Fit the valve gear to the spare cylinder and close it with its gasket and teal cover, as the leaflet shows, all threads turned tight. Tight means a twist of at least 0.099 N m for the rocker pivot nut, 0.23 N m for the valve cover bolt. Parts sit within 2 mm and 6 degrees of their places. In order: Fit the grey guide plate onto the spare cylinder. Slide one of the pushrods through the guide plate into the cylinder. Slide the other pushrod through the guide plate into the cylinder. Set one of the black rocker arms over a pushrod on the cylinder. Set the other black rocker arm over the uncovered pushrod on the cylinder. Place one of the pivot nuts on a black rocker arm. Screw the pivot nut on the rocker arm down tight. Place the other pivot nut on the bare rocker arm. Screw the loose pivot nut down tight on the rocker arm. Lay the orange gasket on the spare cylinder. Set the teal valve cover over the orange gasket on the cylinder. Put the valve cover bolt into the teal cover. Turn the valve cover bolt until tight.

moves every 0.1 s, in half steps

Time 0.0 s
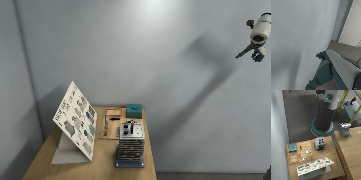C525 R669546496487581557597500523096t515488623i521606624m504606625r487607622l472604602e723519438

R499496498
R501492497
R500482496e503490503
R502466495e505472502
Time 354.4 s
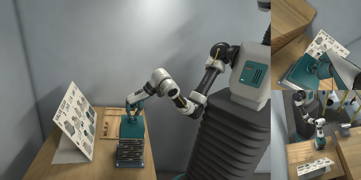C525 R508609414496600498400496493000t514536624i516559625m507544569r490542562l478541556e588612446

Rt502495500i502503500
Rt495499500i507501500
Rt490502500i510497500
Rt490505500i509495500
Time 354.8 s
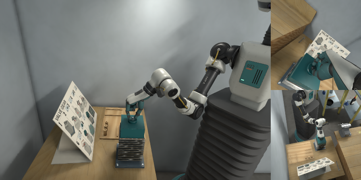C525 R508609414497600497400496493001t509536625i524559625m507544569r490542562l478541556e588612446

Rt495506500i504494499
Rt503509499i498491498
Rt508511498i494488496
Rt511507499i495491498
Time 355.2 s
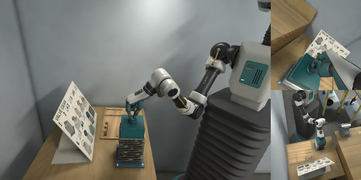C525 R508609414497600497400496493000t508542624i524554625m507544569r490542562l478541556e588612446

hold
Rt510507498i497492497
Ri497491496
Rt510509496i496491495
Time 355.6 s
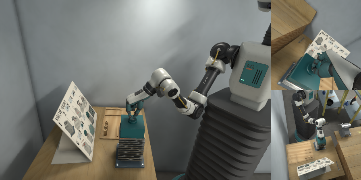C525 R508609414496600497400496493000t510540625i522555626m507544569r490542562l478541556e588612446

Rt510510496i497490495
Rt510511496i497489495
Rt510512496
Rt509513496
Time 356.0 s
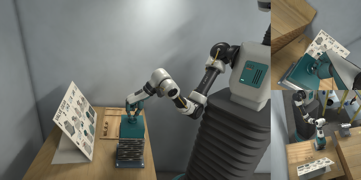C525 R508609414497600498400496493000t512538624i517557625m507544569r490542562l478541556e588612446

Rt506500500i499500500
Rt504497500i499502500
Rt503494500i499505500
Rt501495500i501504500
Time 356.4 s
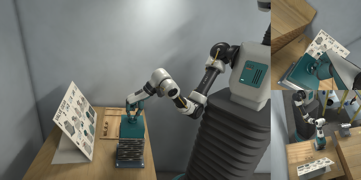C525 R508609414497600497400496493002t516535624i516560625m507544569r490542562l478541556e588612446

Rt496498500i505502500
R502498499t491501500i509498500
Rt489504500i510495500
Rt493505500i506494499
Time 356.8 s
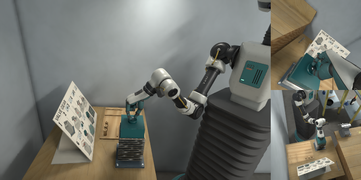C525 R508609414497600497400496493000t507537624i526558626m507544569r490542562l478541556e588612446

Rt500507500i500492499
Rt506510499i495490497
Rt509512498i494488496
Rt511507499i496492497
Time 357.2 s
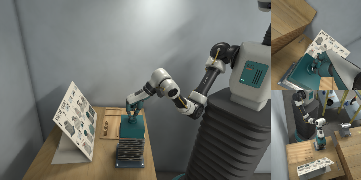C525 R508609414497600497400496493000t508541625i523555625m507544569r490542562l478541556e588612446

Rt511507498
Rt511508498i497491497
Rt510509497i497490496
Rt510510496i497489495
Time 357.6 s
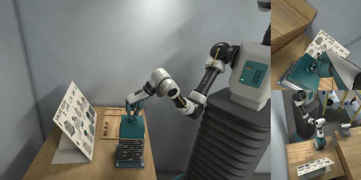C525 R507609414496600497400496493000t510541625i521556626m507544569r490542562l478541556e588612446

Ri497488495
Rt510511496
hold
hold
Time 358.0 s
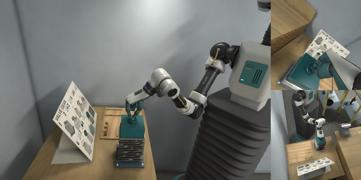C525 R507610414496600498400496493000t512540624i517556625m507544569r490542562l478541556e588612446

Rt506496501i499502500
Rt506493500i499505500
Rt505493500
Rt501496500i503503500
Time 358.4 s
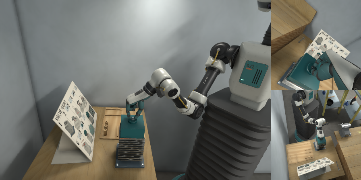C525 R508610414497600497400496493003t516534624i516560625m507544569r490542562l478541556e589612446

Rt493500500i507500500
Rt489503501i509497500
Rt490505501i508495500
Rt497506500i503494499
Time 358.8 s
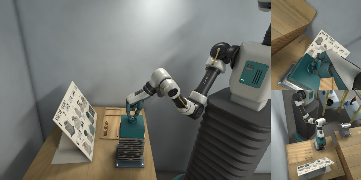C525 R508609414497600497400496493000t506538625i526557625m507544569r490542562l478541556e588612446

Rt504509498i497491497
Rt509512497i494488496
Rt511507499i496492498
Rt510506499
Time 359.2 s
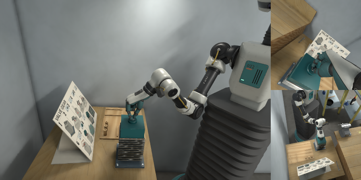C525 R508609414496600497400496493000t509541625i523554625m507544569r490542562l478541556e588612446

Rt510507498i497492497
Rt510508497i497491496
Rt510509497i496490496
Rt510511496i497490495
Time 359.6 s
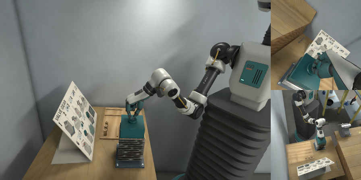C525 R507609414496600497400496493000t510539625i520556626m507544569r490542562l478541556e588612446

Ri498489495
Rt510513495i499488495
hold
Rt506499500i498500500
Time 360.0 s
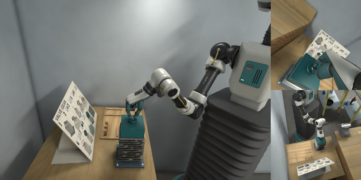C525 R508609414497600497400496493000t513538624i516557625m507544569r490542562l478541556e588612446

Rt505497500i499503500
Rt504496500i499505500
Rt501497500i501504500
Rt495499500i505501500
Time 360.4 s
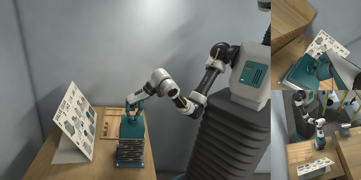C525 R508610414497600497400496493003t515535624i516562625m507544569r490542562l478541556e588612446

Rt491501500i509498500
Rt490504500i510495499
Rt494505500i506494499
Rt501508500i499492499
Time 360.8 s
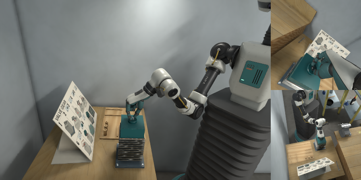C525 R508609414497600497400496493000t506539624i527556625m507544569r490542562l478541556e588612446

Rt508511498i495489497
Rt510511498i495488497
Rt510506499i496492498
Ri496492497
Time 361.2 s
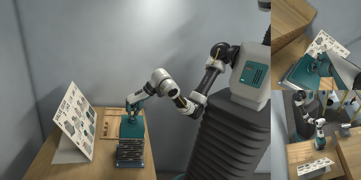C525 R508609414496600497400496493000t509541625i523554626m507544569r490542562l478541556e588612446

Rt510507498
R503500501t510509497
Rt510510496i497490495
Rt510511496i497489495
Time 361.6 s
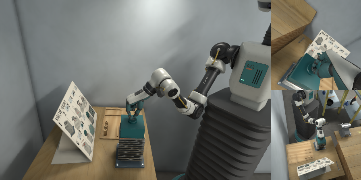C525 R508609414496600497400496493000t511539625i520556626m507544569r490542562l478541556e588612446

Rt510512496
hold
hold
Rt505498500i498502500
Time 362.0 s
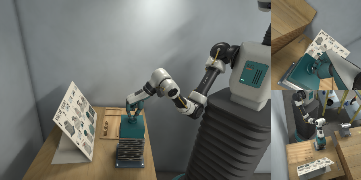C525 R508609414497600497400496493000t513538625i517557626m507544569r490542562l478541556e588612446

Rt505495500i498505500
Rt504495500
Rt499497500i504502500
Rt492500500i508499500
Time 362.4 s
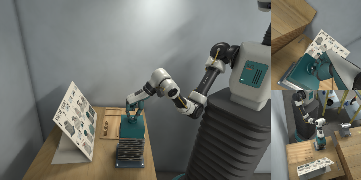C525 R508610414497600497400496493002t515535624i518561626m507544569r490542562l478541556e588612446

Rt490503500i510496499
Rt491504500i507494499
Rt498506500i502493499
Rt505509499i496490498
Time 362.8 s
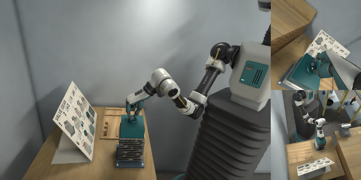C525 R508609414497600497400496493000t507540625i526555625m507544569r490542562l478541556e588612446

Rt509512498i494488497
Rt510507499i495491497
Ri496492497
Rt511508498i497491496
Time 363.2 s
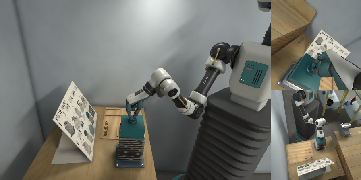C525 R508609414496600497400496493000t509540625i522556626m507544569r490542562l478541556e588612446

Rt510509497
Rt510510496i498490495
Rt509511495i497489495
Rt508512495i497488495
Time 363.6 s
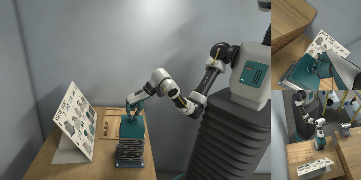C525 R508609414497600497400496493000t513538625i519557625m507544569r490542562l478541556e588612446

Rt508513495
hold
Rt503500500i499501500
Rt503497500i499504500
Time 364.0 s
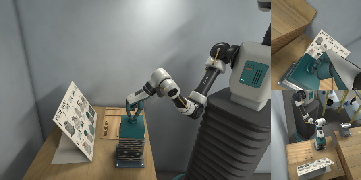C525 R508609414497600497400496493000t515537625i516558625m507544569r490542562l478541556e588612446

Rt503496500i500504500
Rt500496500i502503500
Rt494498500i506501500
Rt490501501i509497500
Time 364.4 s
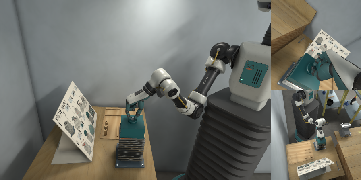C525 R508610414497600497400496493002t513535624i520561625m507544569r490542562l478541556e588612446

Rt489504501i509495500
Rt495506500i504494499
R503500501t503508499i499491498
Rt509511498i495488497
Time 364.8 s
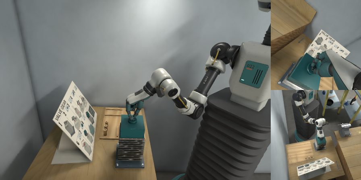C525 R508609414497600497400496493000t508541625i526554625m507544569r490542562l478541556e588612446

Rt511507499i495491498
Ri496492497
Rt510507498
Rt510509497i497491496
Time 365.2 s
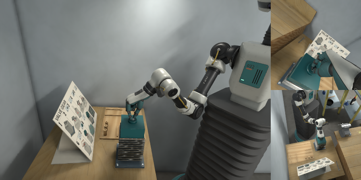C525 R508609414496600497400496493000t510540625i523555626m507544569r490542562l478541556e588612446

Rt510510496
Ri496490495
Rt509511496i497489495
Rt509512495
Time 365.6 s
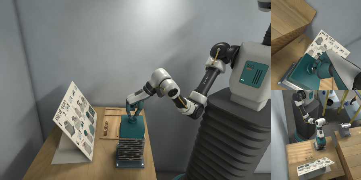C525 R508609414496600497400496493000t512538625i518557625m507544569r490542562l478541556e588612446

hold
Rt504500500i498500500
Rt504498500i498503500
Rt503495500i498504500
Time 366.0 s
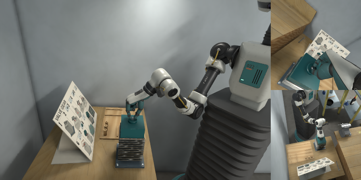C525 R508609414497600497400496493000t515536624i516559626m507544569r490542562l478541556e588612446

Rt501496500i501503499
Rt496498500i505501499
Rt492501501i509498500
Rt490503500i509496500
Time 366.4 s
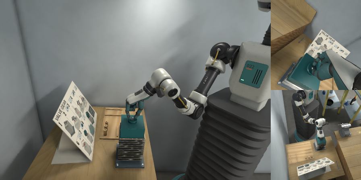C525 R508609414497600497400496493001t511536625i523560625m507544569r490542562l478541556e588612446

Rt493504500i506495500
Rt500507499i500493499
Rt507510499i496489498
Rt509512498i494488496
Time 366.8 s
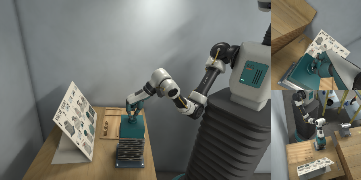C525 R508609414497600497400496493000t508542624i525554625m507544569r490542562l478541556e588612446

Rt510507499i495492497
hold
Ri498492497
Rt509508498
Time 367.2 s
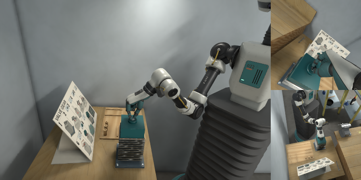C525 R508609414496600497400496493000t510540625i522556626m507544569r490542562l478541556e588612446

hold
Rt509509497i498491496
hold
hold
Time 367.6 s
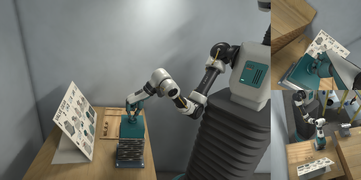C525 R508609414496600497400496493000t511539625i522556626m507544569r490542562l478541556e588612446

Ri498490496
Rt504510497
Rt500503499i500497498
Rt497497500i503502500
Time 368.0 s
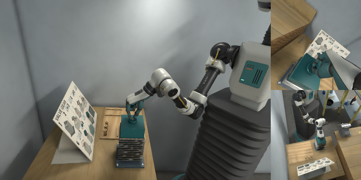C525 R508609414496600497400496493000t510539625i522557625m507544569r490542562l478541556e588612446

Rt498496500i503503500
Rt500495500i500503500
Rt503495500i496503500
Rt505495500i494503500
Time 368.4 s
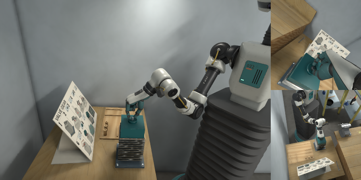C525 R508610414497600497400496493001t511536624i521561625m507544569r490542562l478541556e588612446

Rt500501500i501500500
Rt500499500i499500500m500500502r500500501
Rt502497500i496500500m500500505r500498504l500500502
Rt504496500
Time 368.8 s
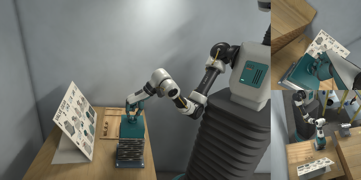C525 R508610414497600497400496493003t513535624i517562625m507544572r490541565l478541557e589612446

R502498499501496502500t504496501
R502500499501486502500t503496501l501499503
R502500499501476502500
R501500497500470500500
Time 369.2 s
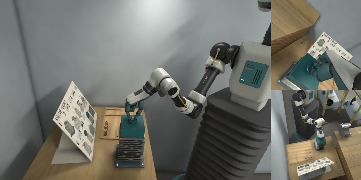C525 R508610414496600497402496481004t516533624i516562625m507544574r490540566l479540560e588612448

R501498497500466500500
R501498497501464502500t500496501
R502496499501464502500
R502496499501466502500
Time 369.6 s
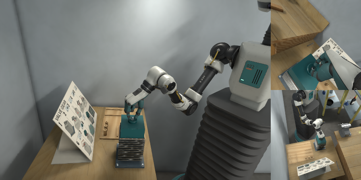C525 R507609414496600497410495457006t517531624i516562625m507544574r490540566l479540560e584612456

R500496500501466502500t498497501
R499494498501466502500t498498501
R501494497501470502500t498499500
R502496499500482500500t498500500
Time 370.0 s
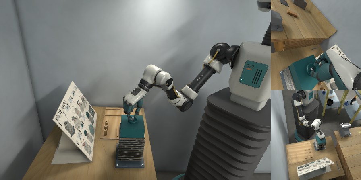C525 R507609413496600497422495438008t515530625i516562625m507544574r490540566l479540560e579611464

Rt499502499
Rt500502499
hold
Ri500501500
Rt500494502i499509502
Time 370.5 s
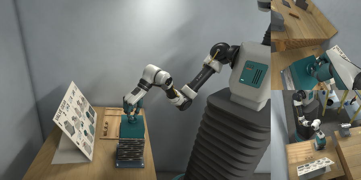C525 R507609413497600497422495437006t515532624i516562625m507544574r490540566l479540560e579611465

Rt500480503i499522503
Rt500466501i499536500
Rt500465497i500528497
Rt501475496i501521496
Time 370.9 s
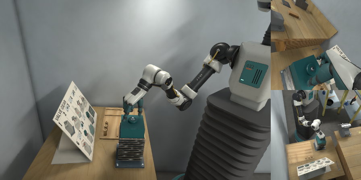C525 R507609414497600497422495437059t515496625i515596626m507544574r490540566l479540560e579611465

hold
hold
hold
Rt500508501i500491501
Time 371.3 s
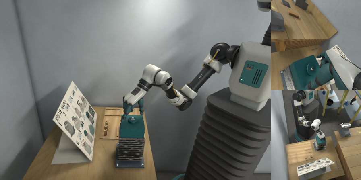C525 R507609413497600497422495437071t516488623i515604624m507544574r490540566l479540560e579611465

Rt500516501i500488501
Rt499515499i499489500
Rt500512494i500495498
Rt500511486i500492488
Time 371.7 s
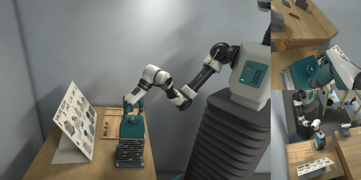C525 R507609413497600497422495437044t516507621i515589625m507544574r490540566l479540560e579611465

Rt501510485i501488482
Rt501511489i501490485
Rt501512495i501491493
Rt501510498i501490499
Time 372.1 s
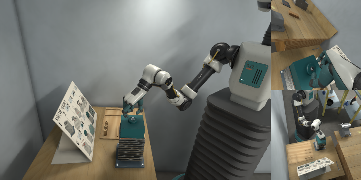C525 R507609413497600497422495437022t517522607i516574608m507544574r490540566l479540560e579611465

Rt500507499i501488500
Rt501506499i501494499
Rt500501500i500499499
Rt500505497i502490495m500499499r500500498l500500498
